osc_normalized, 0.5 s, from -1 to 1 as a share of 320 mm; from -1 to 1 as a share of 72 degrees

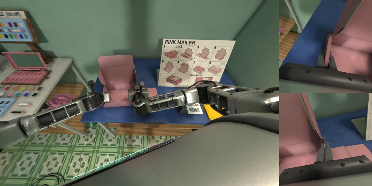R 475 -134 836, 89 -21 -40, -23 -97 0, 2. L 502 76 810, 68 -17 -72, -24 -97 0, 10. Base. Head -19 55. Camera 105 -24 1313, 54 -19 -82, -33 -95 0

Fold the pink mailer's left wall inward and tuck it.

[-0.032, 0.002, 0.060, 0.012, 0.078, -0.005, 0.53, 0.002, -0.001, 0.023, 0.000, 0.000, 0.000, 0.85, 0.000, 0.000, 0.000, 0.000, 0.000]
